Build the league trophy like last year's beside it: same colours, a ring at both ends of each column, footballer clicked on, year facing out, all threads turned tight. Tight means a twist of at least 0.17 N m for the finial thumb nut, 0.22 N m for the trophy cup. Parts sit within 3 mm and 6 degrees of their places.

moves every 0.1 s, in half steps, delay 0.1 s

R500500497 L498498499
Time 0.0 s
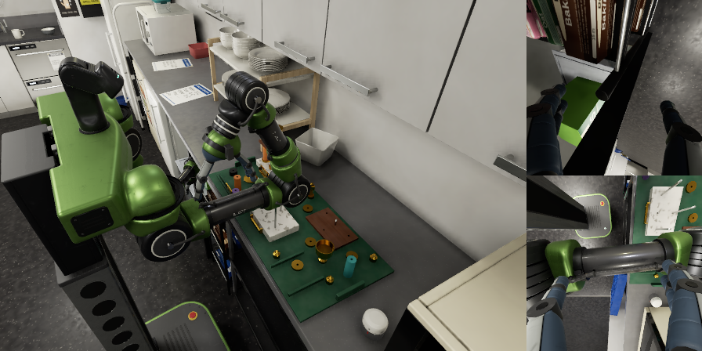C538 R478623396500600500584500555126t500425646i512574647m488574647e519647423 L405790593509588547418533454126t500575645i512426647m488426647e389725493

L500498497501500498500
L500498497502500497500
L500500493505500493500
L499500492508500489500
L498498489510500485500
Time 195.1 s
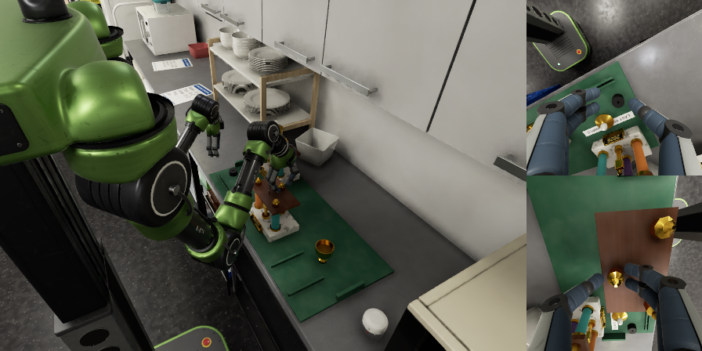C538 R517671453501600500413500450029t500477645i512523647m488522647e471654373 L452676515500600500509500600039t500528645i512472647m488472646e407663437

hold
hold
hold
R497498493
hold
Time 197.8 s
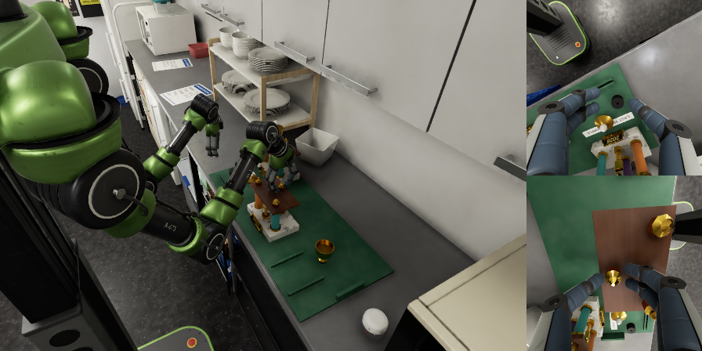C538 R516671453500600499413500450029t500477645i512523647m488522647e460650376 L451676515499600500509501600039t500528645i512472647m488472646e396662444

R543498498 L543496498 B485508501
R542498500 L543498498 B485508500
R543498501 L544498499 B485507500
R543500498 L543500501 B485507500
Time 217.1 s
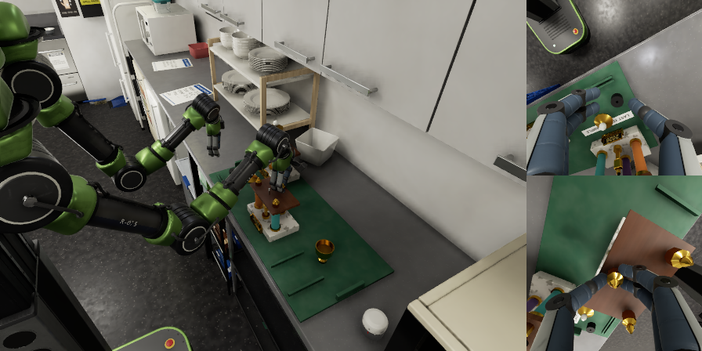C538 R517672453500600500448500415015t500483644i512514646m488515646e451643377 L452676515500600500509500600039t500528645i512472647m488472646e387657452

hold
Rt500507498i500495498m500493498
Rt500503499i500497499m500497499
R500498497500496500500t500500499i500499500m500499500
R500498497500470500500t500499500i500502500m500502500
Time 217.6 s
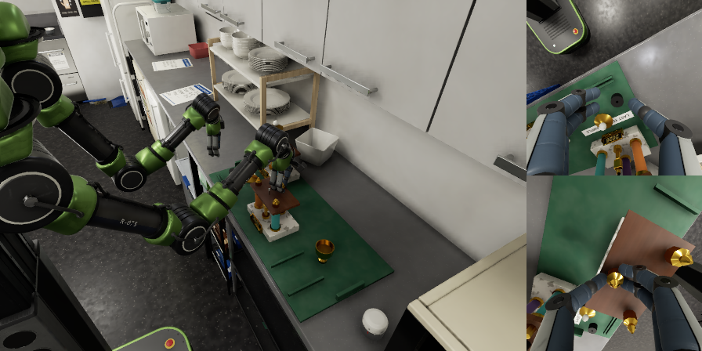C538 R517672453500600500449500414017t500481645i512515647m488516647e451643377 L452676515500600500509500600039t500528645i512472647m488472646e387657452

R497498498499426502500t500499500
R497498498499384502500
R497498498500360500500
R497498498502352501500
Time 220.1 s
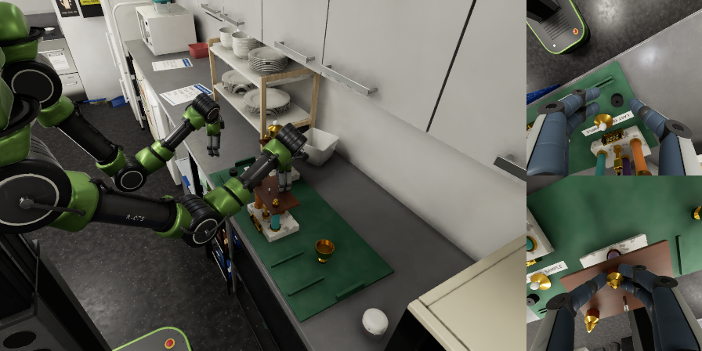C538 R517672453500600499490499401015t500482645i512514646m488515646e455640377 L452676515500600500509500600039t500528645i512472647m488472646e387657452

R500496497503602500500
hold
R500496497501520498500
hold
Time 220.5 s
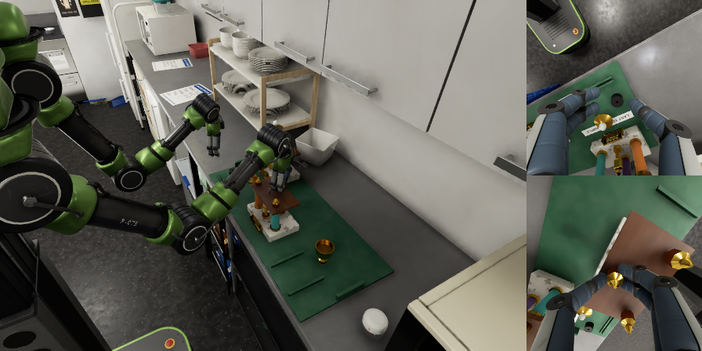C538 R517672453500600500448500415015t500483645i512514646m488515647e451643377 L452676515500600500509500600039t500528645i512472647m488472646e387657452

hold
hold
R500498497500498500500t500506498i500496499m500495498
R500498497500488500500t500499500i500499500m500499500
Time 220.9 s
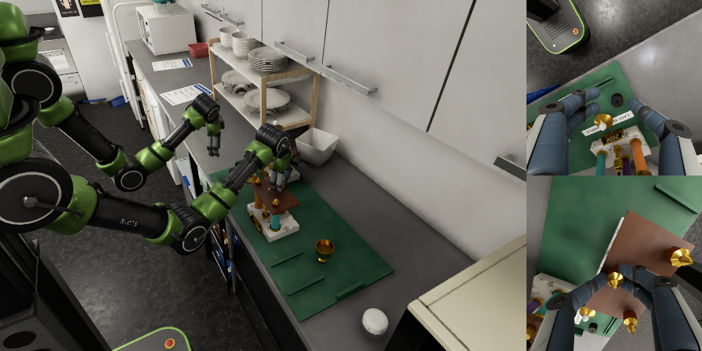C538 R517672453500600500448500415015t500483645i512514646m488515647e451643377 L452676515500600500509500600039t500528645i512472647m488472646e387657452

R498498496500448500500t500498500i500501500m500501500
R497498498500404500500t500498500i500502500m500502500
R497498498500370500500t500499500
R497498498500356500500
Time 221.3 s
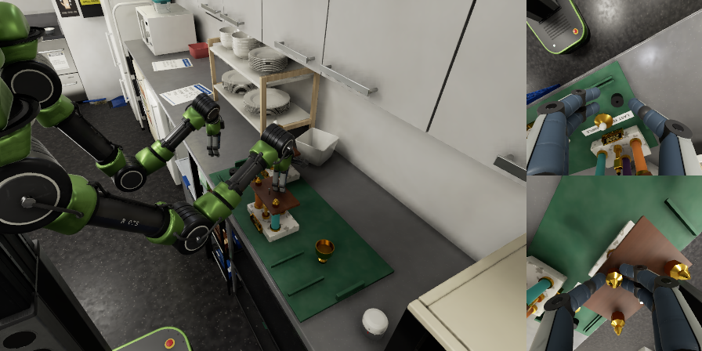C538 R516672453500600499488499401020t500480645i512516647m488517647e455640377 L452676515500600500509500600039t500528645i512472647m488472646e387657452

R497498498502350501500
R497498498502350501500
R497496498502350501500
R497496498502358501500
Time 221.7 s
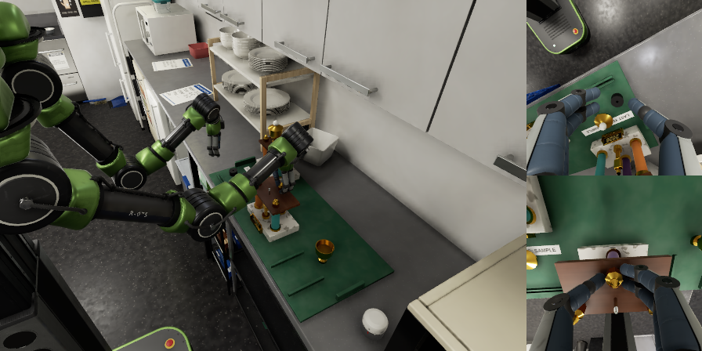C538 R516672453501600499567498426020t500479645i512517647m488517647e464630382 L453676515500600500509500600039t500528645i512472647m488472646e387657452

R496496499502398504500
R496496499500444503500
Ri500502500m500502500
Rt500501500
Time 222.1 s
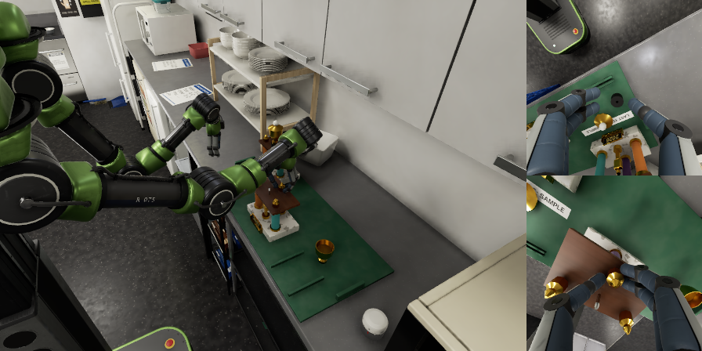C538 R516672453500600500593500463021t500480645i512518647m488518647e469621387 L453676515500600500509500600039t500528645i512472647m488472646e387657452

hold
hold
R498498496500502500500t500504500i500495500m500495500
R498498496500504500500t500504500
Rt500504500i500495500m500495500
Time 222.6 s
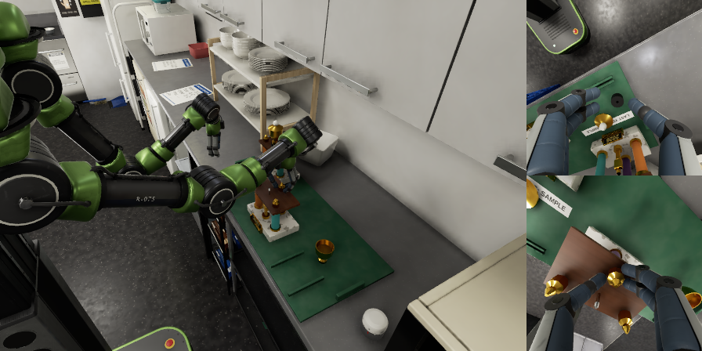C538 R516672453500600500593500462018t500482645i512517647m488517647e469621387 L452676515500600500509500600039t500528645i512472647m488472646e387657452

R498500496500510500500t500501499i500498499m500498499
R500500497500550500500t500506498i500495498m500495498
R500500497501594498500t500510496i500492497m500492497
R500498497501630498500t500512496i500491497m500492497
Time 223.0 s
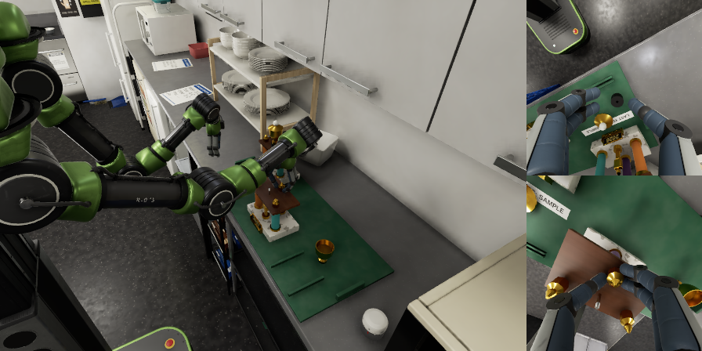C538 R516672453500600499581499442016t500482645i512515647m488515647e467626385 L452676515500600500509500600039t500528645i512472647m488472646e387657452

R500498497503644500500t500512495m500492497
R500498497503648500500
R500498497503650500500
R501498496503650500500
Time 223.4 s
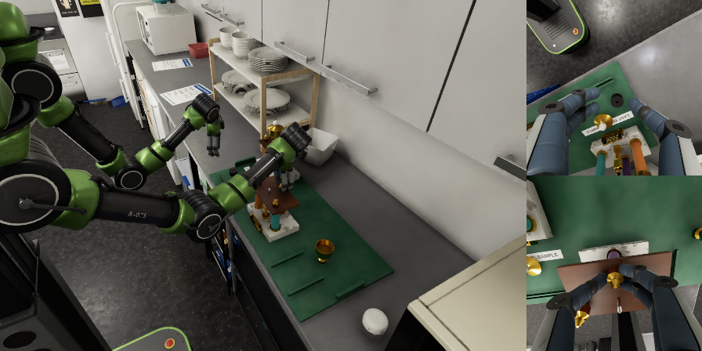C538 R516672453500600499522499403015t500483645i512515646m488515646e458638378 L452676515500600500509500600039t500528645i512472647m488472646e387657452

R501498496503642500500
R500496497502602497500
R500496497502556497500
hold
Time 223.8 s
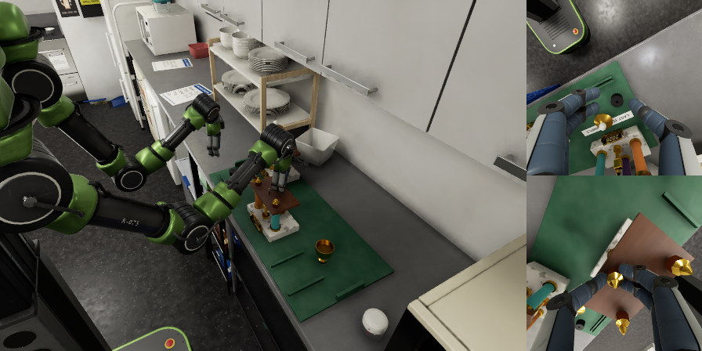C538 R517672453499600500452500412015t500483645i512515646m488515646e451643377 L452676515500600500509500600039t500528645i512472647m488472646e387657452

hold
hold
hold
R498498496500498500500t500506499i500496499m500496499
R498498496500488500500t500499500i500499500m500499500
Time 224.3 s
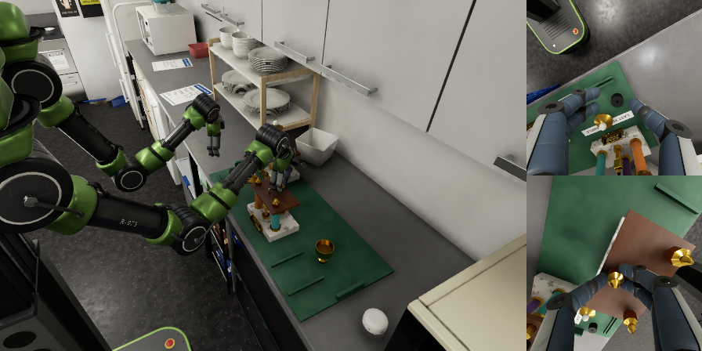C538 R517672453500600500448500415015t500483645i512515647m488515646e451643377 L452676515500600500509500600039t500528645i512472647m488472646e387657452

R498498496500448500500t500498500i500501500m500501500
R498498496499404502500i500502500m500502500
R498498496500370500500
R497498498500356500500
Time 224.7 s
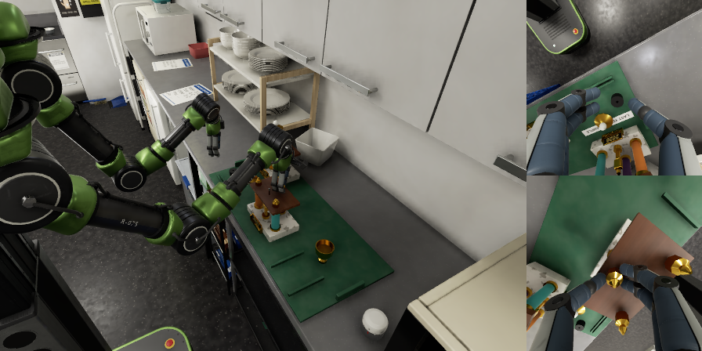C538 R517672453500600499478499402019t500480645i512516647m488516647e455640377 L452676515500600500509500600039t500528645i512472647m488472646e387657452

R497498498502352501500
R497498498502350501500
R498496496502350501500
R497496498502358501500
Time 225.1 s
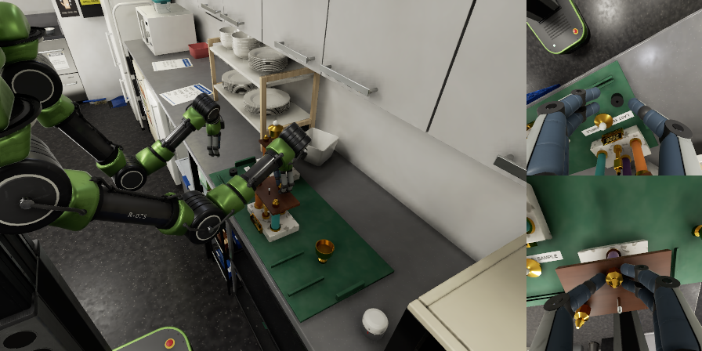C538 R516672453501600499559499419020t500480645i512517647m488517647e464630382 L453676515500600500509500600039t500528645i512472647m488472646e387657452

R497496498502398504500t500501499
R495496497500444503500
hold
hold
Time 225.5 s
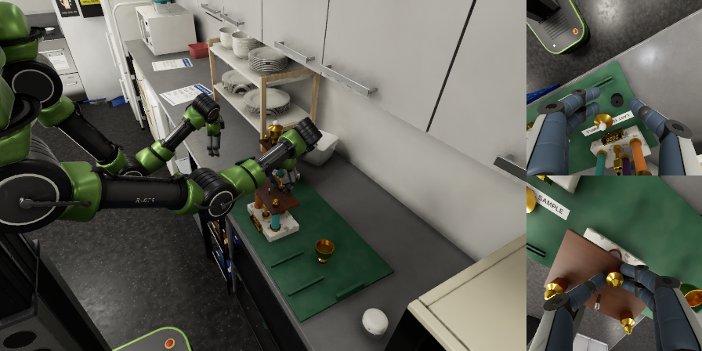C538 R516672453500600500593500462020t500481644i512518647m488517647e469622387 L452676515500600500509500600039t500528645i512472647m488472646e387657452

hold
hold
R498498499500502500500t500502501i500499499m500495500
R498498499500504500500
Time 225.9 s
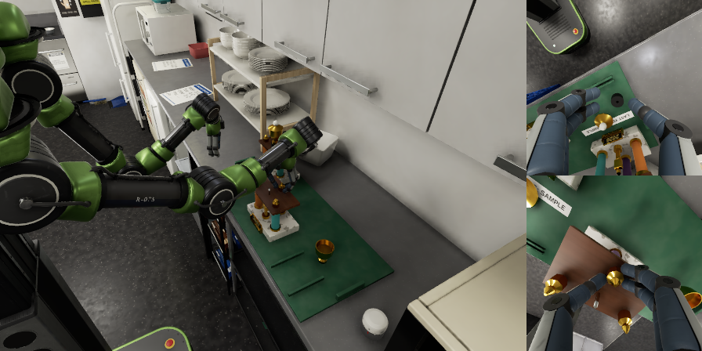C538 R516672453500600500593500463019t500481644i512518647m488517647e469621387 L452676515500600500509500600039t500528645i512472647m488472646e387657452

Ri500499500m500495500
R500498497500510500500t500501500i500497500m500498499
R500500497501550498500t500505498i500494499m500495498
R498500499501594498500t500509496i500491497m500492496
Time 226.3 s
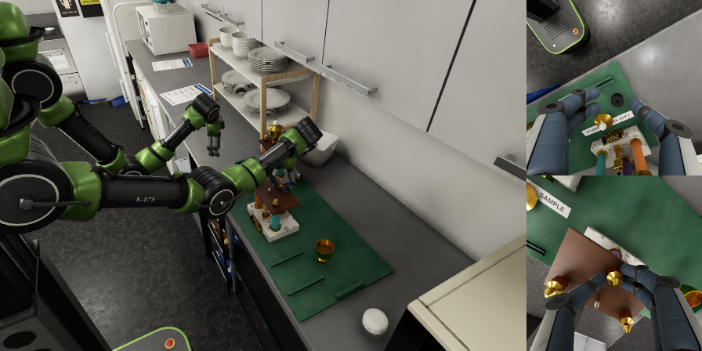C538 R516672453500600499586499449016t500482645i512516647m488515647e468623386 L452676515500600500509500600039t500528645i512472647m488472646e387657452

R498500499501630498500t500510495m500491496
R500498497503644500500t500511496i500492497m500491497
R500498497503650500500t500507498i500495498m500494498
R500496497503650500500t500508498
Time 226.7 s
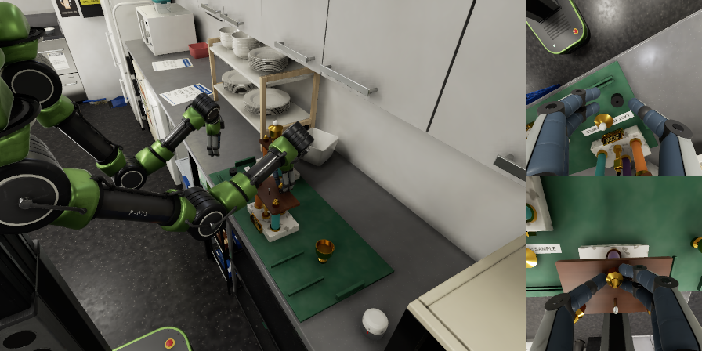C538 R516672453501600499532499405015t500482644i512515646m488514646e460636379 L452676515500600500509500600039t500528645i512472647m488472646e387657452

R500496497503650500500t500510497i500494498m500493498
R501496498503642500500t500511496i500493498m500492497
R501496498504602498500t500512496
hold
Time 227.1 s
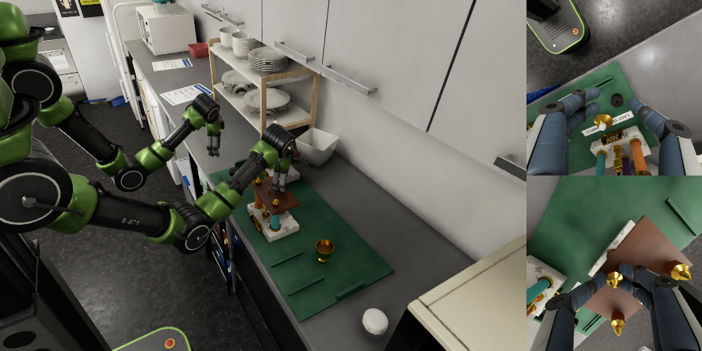C538 R517672453500600500451500413015t500483644i512515646m488514646e452642377 L452676515500600500509500600039t500528645i512472647m488472646e387657452

R500496497501520498500t500507498i500495499m500494498
hold
Ri500494498m500493498
Rt500509497i500493497m500492497
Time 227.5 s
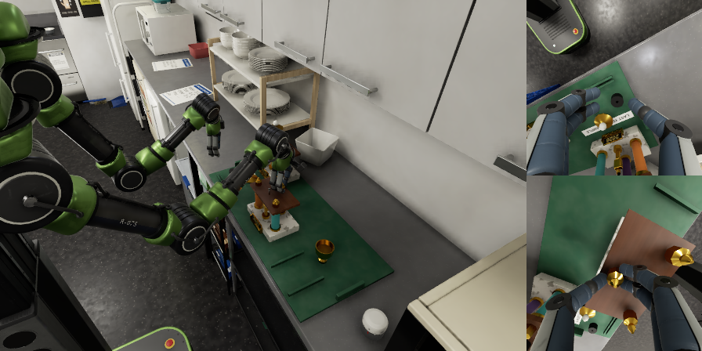C538 R517672453500600500447500415015t500483645i512515647m488515647e451643377 L452676515500600500509500600039t500528645i512472647m488472646e387657452

R500498497500498500500t500505499i500496499m500496499
R500498497500496500500t500499500i500500501m500499500
R498498496500470500500t500498500i500502500m500501500
R498498496500426500500t500497500i500502500m500502500
R498500496500384500500
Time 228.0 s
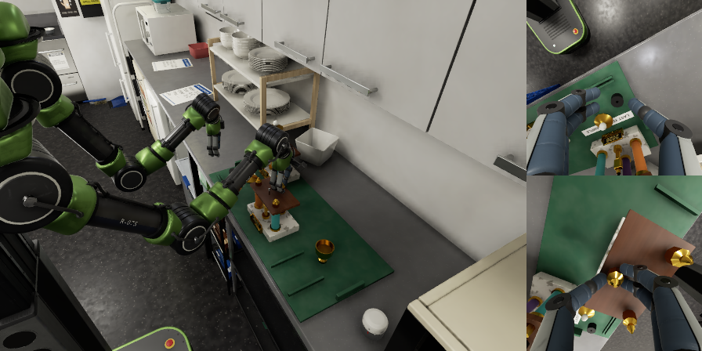C538 R516672453500600499461500408019t500480645i512517647m488516647e452642377 L452676515500600500509500600039t500528645i512472647m488472646e387657452

R498498496500360500500
R497498498502352501500
R498496499502350501500
R498496499502350501500
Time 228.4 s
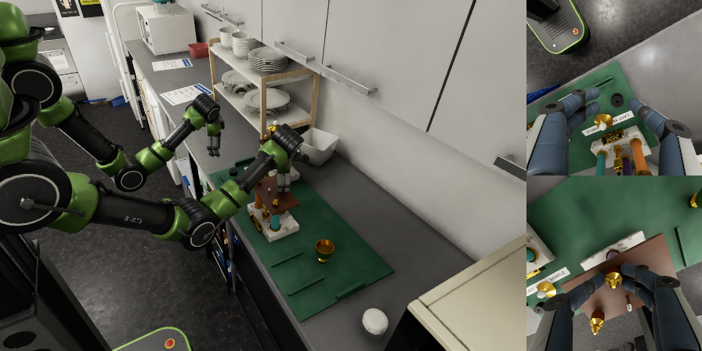C538 R516672453501600499540499408021t500479645i512518647m488517647e461635380 L453676515500600500509500600039t500528645i512472647m488472646e387657452

R497496498502350501500
R494496498500376503500
R494496498500422503500
R495496497500464503500t500501500i500502500m500502500
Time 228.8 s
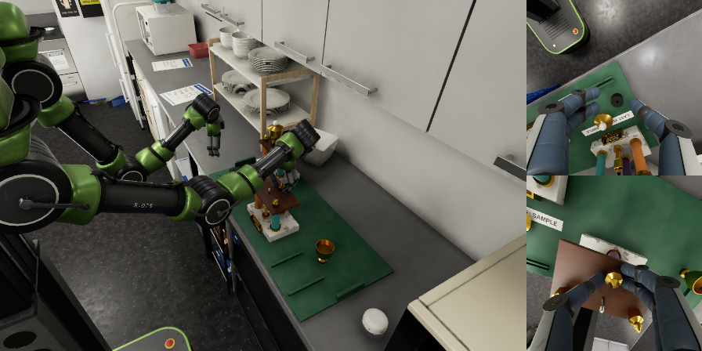C538 R516672453501600500589499455021t500479645i512518647m488517647e468623387 L453676515500600500509500600039t500528645i512472647m488472646e387657452

Rt500502500
hold
Rt500501500
Rt500503500i500494499m500494499
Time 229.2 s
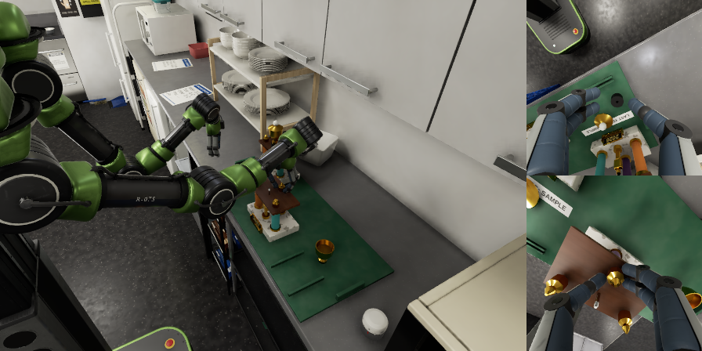C538 R516672453500600500593500463021t500481645i512520647m488519647e469621387 L452676515500600500509500600039t500528645i512472647m488472646e387657452

R498500499500504500500t500504500
Ri500494499m500494499
R498500499500504500500t500501500i500499500m500499500
R500498497501510498500t500504498i500496498m500496498
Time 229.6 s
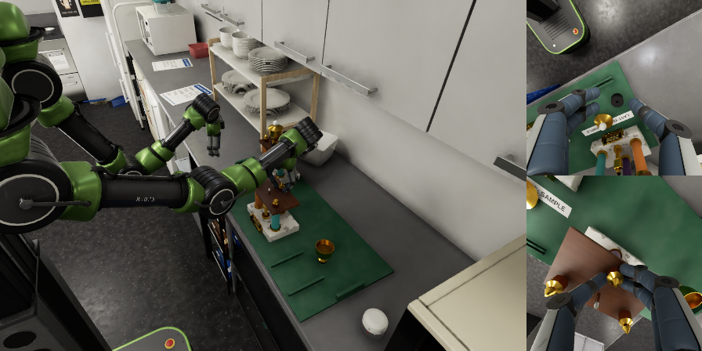C538 R516672453500600500592500461017t500482646i512516647m488516647e469621387 L452676515500600500509500600039t500528645i512472647m488472646e387657452

R500500497501550498500t500509496i500493497m500492497
R500500497501594498500t500512495i500491496m500490496
R500498497500630500500m500491497
R500498497500644500500t500511496i500493498
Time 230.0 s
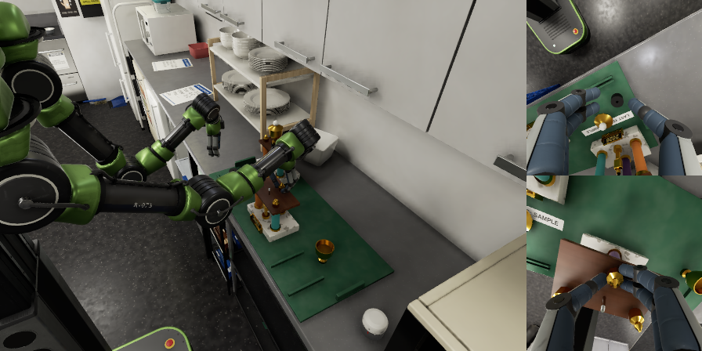C538 R516672453501600499569499427014t500483645i512515646m488514646e465630382 L452676515500600500509500600039t500528645i512472647m488472646e387657452

R501498498502650501500
R501498498503650500500m500492497
R501498496503650500500
R501496496502642497500
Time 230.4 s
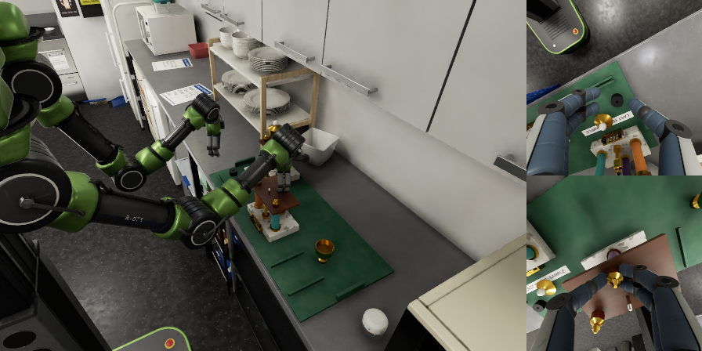C538 R516672453499600499490499401014t500483645i512515646m488514646e455640377 L452676515500600500509500600039t500528645i512472647m488472646e387657452

R501496496502602497500
R500496497502556497500
hold
hold
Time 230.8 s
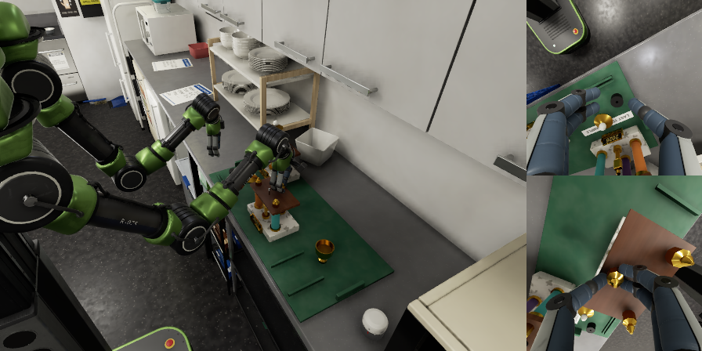C538 R517672453500600500448500415015t500483645i512515646m488514646e451643377 L452676515500600500509500600039t500528645i512472647m488472646e387657452

hold
hold
R501498496500496500500t500505498i500496499m500496499
R501498496500488500500t500499500i500499500m500499500
R499498494499448502500t500498500i500502500m500501500
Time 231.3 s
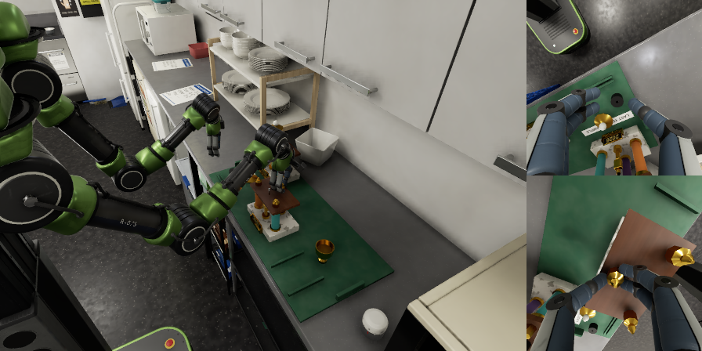C538 R517672453501600500450501413016t500482645i512516647m488515647e451643377 L452676515500600500509500600039t500528645i512472647m488472646e387657452

R498498496499404502500t500498500i500502500m500502500
R498498496499368502500
R497498498500354500500
R497498498502350501500
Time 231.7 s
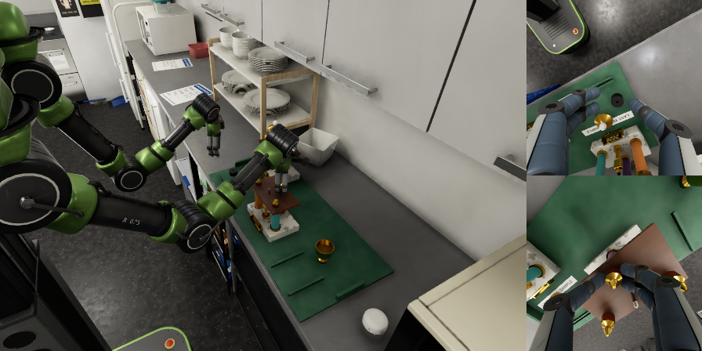C538 R517672453500600498509498400020t500479645i512517647m488517647e457639378 L453676515500600500509500600039t500528645i512472647m488472646e387657452

R496496499502350501500
R497496498503350502500
R497496498503358502500t500502500
R497496498502398504500
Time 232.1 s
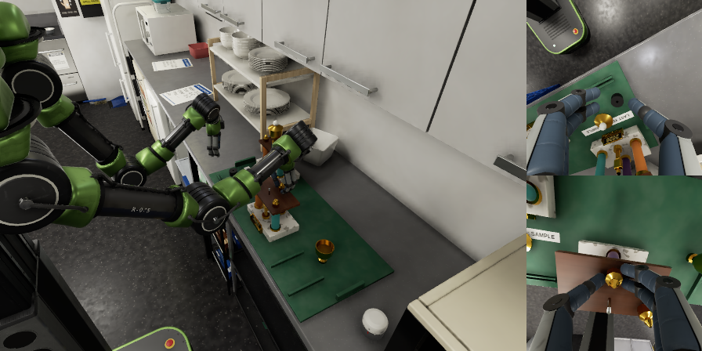C538 R516672453501600500586499449020t500480645i512517647m488517647e466627384 L452676515500600500509500600039t500528645i512472647m488472646e387657452

R496496499500444503500
R495496497t500501499
Rt500501499
hold
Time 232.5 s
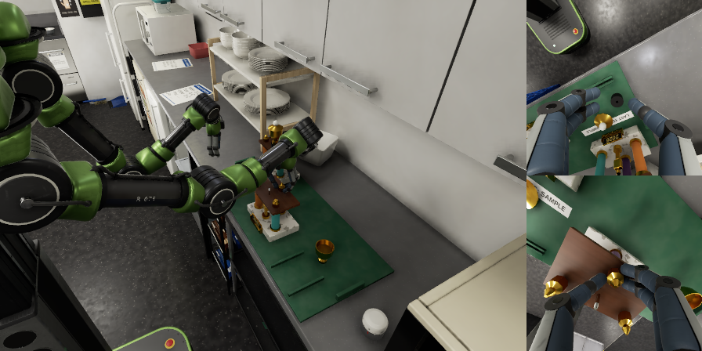C538 R516672453500600500593500463019t500481645i512517647m488517647e469621387 L453676515500600500509500600039t500528645i512472647m488472646e387657452

R498498496t500499500
Rt500502501m500495500
R500498497501504498500
Rt500503501m500494500
Rt500501500i500498500m500498499
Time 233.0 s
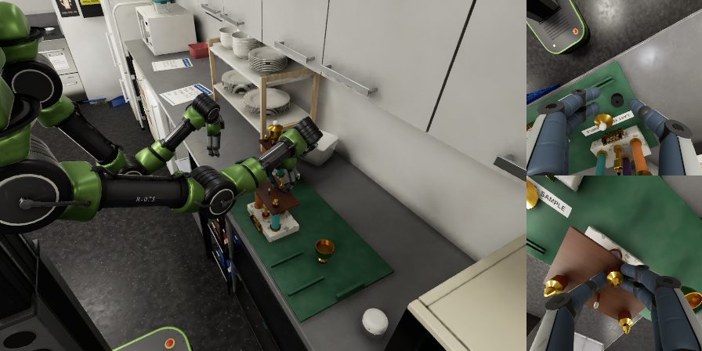C538 R516672453500600500592500462018t500482646i512518647m488515648e468622387 L452676515500600500509500600039t500528645i512472647m488472646e387657452

R500500497500528500500t500506497i500494498m500495497
R500500497500572500500t500510495i500491497m500491496
R500500497500614500500t500511495
R500498497500638500500t500509496i500495498m500492497
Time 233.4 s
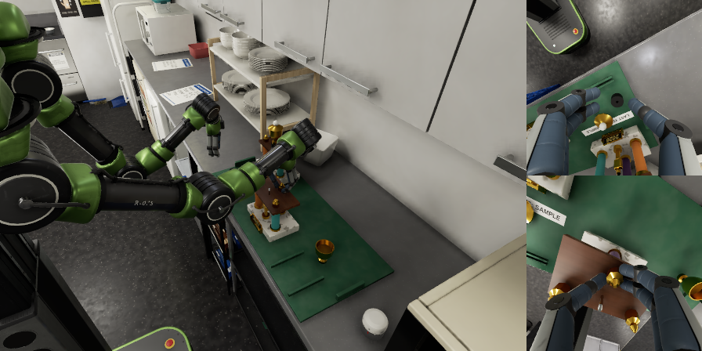C538 R516672453500600499576499435015t500482644i512515646m488514646e466628383 L452676515500600500509500600039t500528645i512472647m488472646e387657452

R500498497503648500500t500510496i500494498m500492497
R500496497503650500500
R500496497503650500500
R501496496503650500500
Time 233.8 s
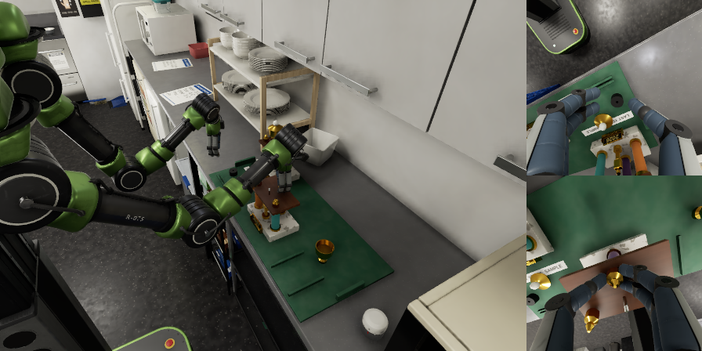C538 R516672453499600499490499401015t500482644i512515646m488514646e456639378 L452676515500600500509500600039t500528645i512472647m488472646e387657452

R501496498502624497500
R501496498502578497500
R500496497
Rt500506498i500497499m500495498
